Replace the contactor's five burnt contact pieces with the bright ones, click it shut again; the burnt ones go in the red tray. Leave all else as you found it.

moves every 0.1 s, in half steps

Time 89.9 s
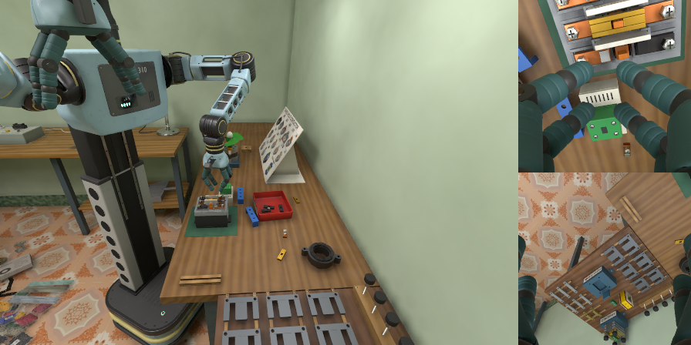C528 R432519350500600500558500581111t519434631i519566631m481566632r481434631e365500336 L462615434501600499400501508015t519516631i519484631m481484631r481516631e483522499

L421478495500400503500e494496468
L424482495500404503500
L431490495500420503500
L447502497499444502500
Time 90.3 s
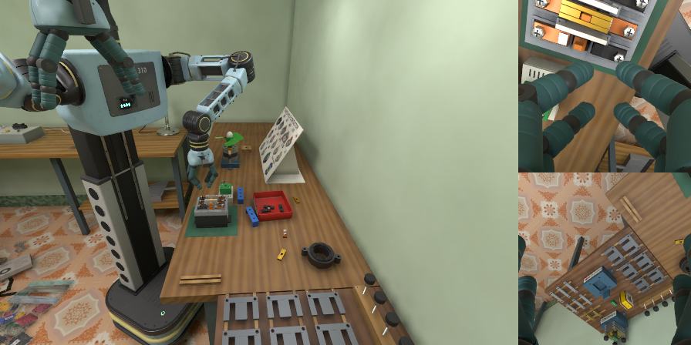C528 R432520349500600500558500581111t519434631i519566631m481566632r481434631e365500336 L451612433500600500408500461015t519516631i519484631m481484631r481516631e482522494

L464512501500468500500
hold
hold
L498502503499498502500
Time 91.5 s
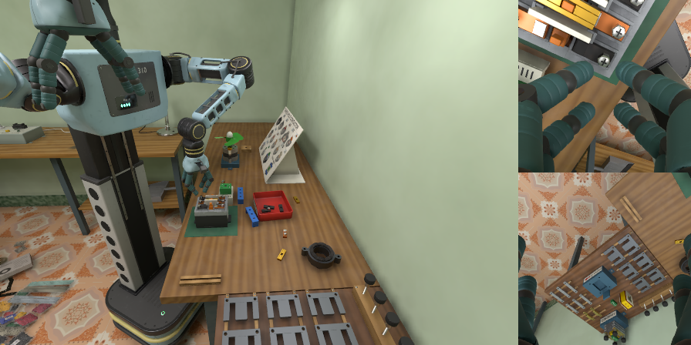C528 R432520350500600500558500581111t519434631i519566631m481566632r481434631e365500336 L446619433500600500414500449015t519516631i519484631m481484631r481516631e481526490

L499530502
L499520502
L499512502
hold
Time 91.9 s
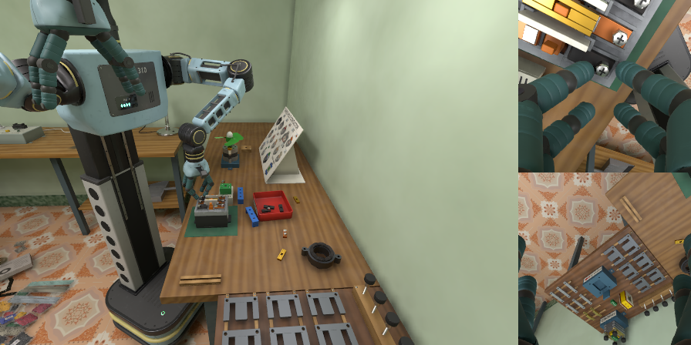C528 R432520350500600500558500581111t519434631i519566631m481566632r481434631e365500336 L446622433500600500414500449015t519516631i519484631m481484631r481516631e481528489

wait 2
Lt500494500i500506500m500505500r500495500
hold
Lt500494500m500505500r500495500
L498502503t500498500i500501500m500505500r500495500
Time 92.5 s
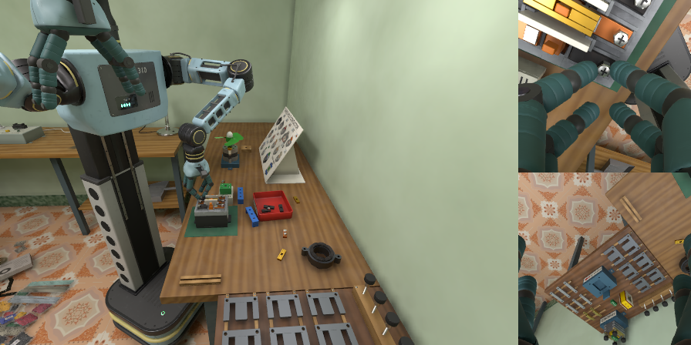C528 R432520350500600500558500581111t519434631i519566631m481566632r481434631e365500336 L446622433500600500414500449008t519511632i519487632m481489631r481511631e481528489

Lt500499499m500505500r500495500
Lm500505500r500495500
Lt500496498i500504498m500502499r500498499
Lt500493498i500509497m500506497r500495497
Lt500491497i500512495m500509495r500492495
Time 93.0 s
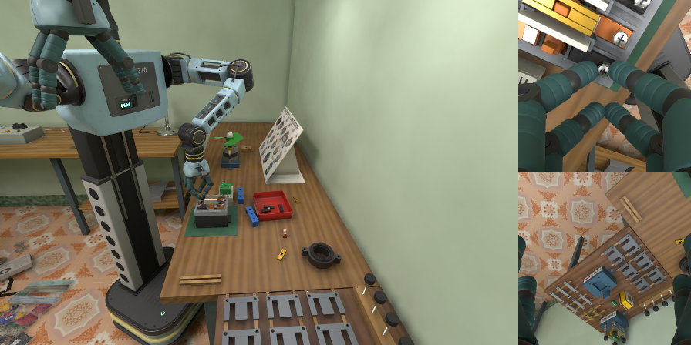C528 R432520350500600500558500581111t519434631i519566631m481566632r481434631e365500336 L446622433500600500414500449006t519510631i519488631m481494630r481506630e481529489

Lm500508496
L499500502
L500498503r500493497
L500492503
L499486504
L498476503
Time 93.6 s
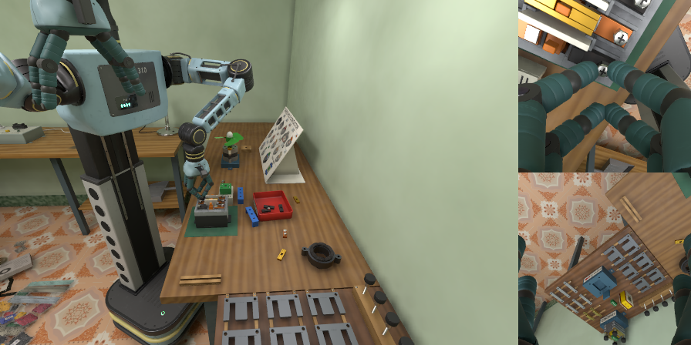C528 R432520350500600500558500581111t519434631i519566631m481566632r481434631e365500336 L446622433500600500414500449005t519509631i519488631m481494630r481506630e481528489

L498466503
L499460502
L499460502
L499470502
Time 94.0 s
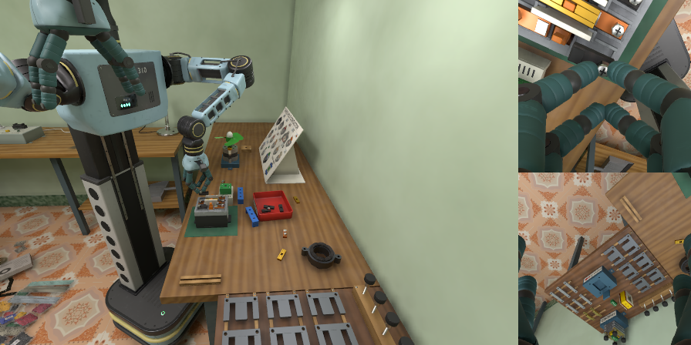C528 R432520350500600500558500581111t519434631i519566631m481566632r481434631e365500336 L446615433500600500414500449005t519509631i519488631m481494630r481506630e481525490

hold
hold
hold
hold
L510492503
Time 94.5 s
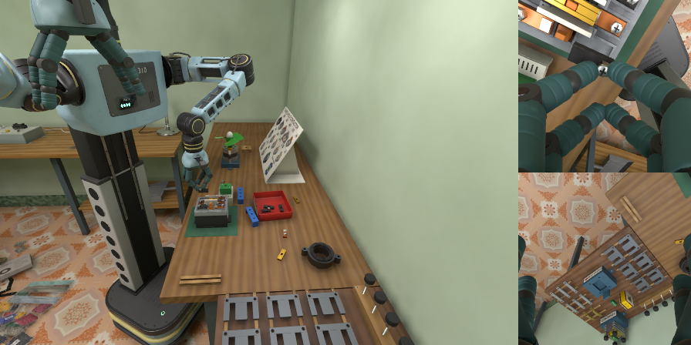C528 R432520350500600500558500581111t519434631i519566631m481566632r481434631e365500336 L446613433500600500414500449005t519509631i519488631m481494630r481506630e481524491

L526488505502502501500
L561492506504510501500
L594502509508518503500
L628514510509526504500
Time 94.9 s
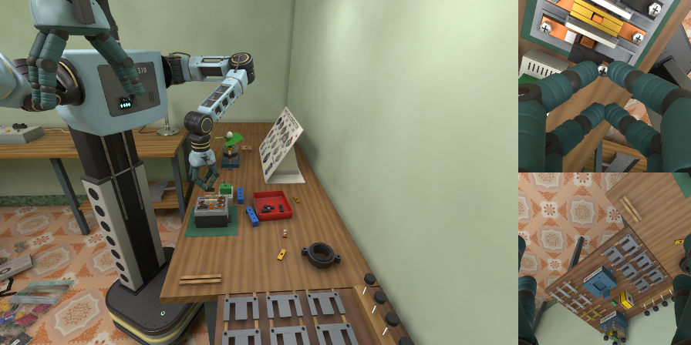C528 R432519350500600500558500581111t519434631i519566631m481566632r481434631e365500336 L454612433499600502412500453005t519509631i519488631m481494630r481506630e482523494

L653522511512530507500
L666526513514532505500e502520504
L669528513515534504500e498524486
Re503502500 L672528512514534501500e496530469
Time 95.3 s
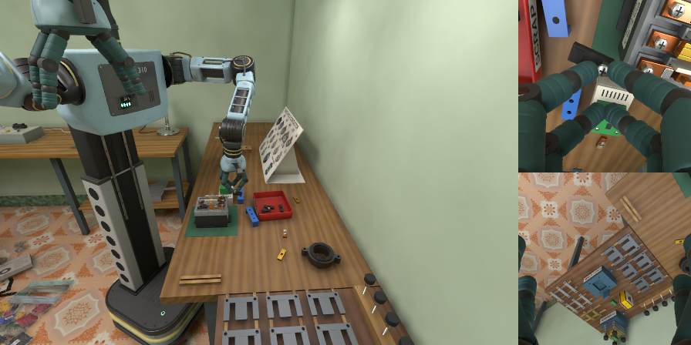C528 R432519350500600500558500581111t519434631i519566631m481566632r481434631e365499336 L477616434496600509406499467005t519509631i519488631m481494630r481506630e483526497

L667530511514534501500
L656528510513532500500
L633530510510528500500
L597530508508520499500
